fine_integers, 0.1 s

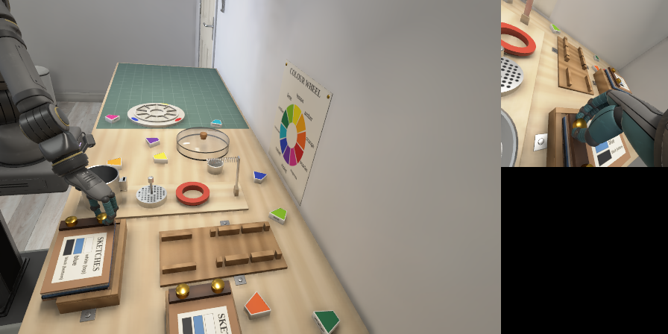R 314 -347 874, -1 1 -100, 73 -68 -2, 13, tips 12 25 104, 20 50 105, 5 53 105. Base. Camera 437 -879 1350, 29 79 -54, 95 -27 13
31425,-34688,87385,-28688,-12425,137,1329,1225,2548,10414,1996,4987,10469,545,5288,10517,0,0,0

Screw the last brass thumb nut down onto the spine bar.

31615,-34661,87467,-30327,-7797,-8,5,1425,3848,10014,1896,4587,10369,512,4513,10242,-2,6,0
